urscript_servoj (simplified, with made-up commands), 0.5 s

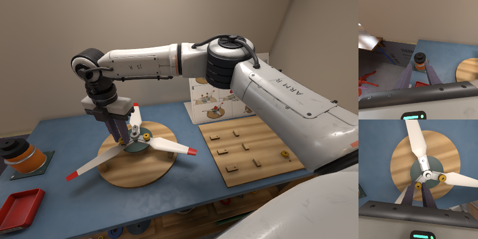R joints 99 8 -99 68 -79 86 101, 527 -16 106, 0 0 -100, -66 -75 0, 23. L joints 96 69 -85 127 -125 78 68, 542 304 225, 74 9 -67, 12 -99 0, 43. Torso joints 376. Base. Head -28 42. Camera 144 -39 491, 66 -35 -67, -47 -88 0
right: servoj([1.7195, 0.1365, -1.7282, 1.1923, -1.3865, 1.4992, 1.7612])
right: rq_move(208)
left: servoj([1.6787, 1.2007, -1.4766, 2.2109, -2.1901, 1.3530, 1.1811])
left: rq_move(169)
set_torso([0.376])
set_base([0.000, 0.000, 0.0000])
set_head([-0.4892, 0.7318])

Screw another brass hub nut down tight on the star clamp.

right: servoj([1.7471, 0.1294, -1.7747, 1.1886, -1.3426, 1.4739, 2.8075])
right: rq_move(254)
set_base([0.000, 0.000, 0.0001])
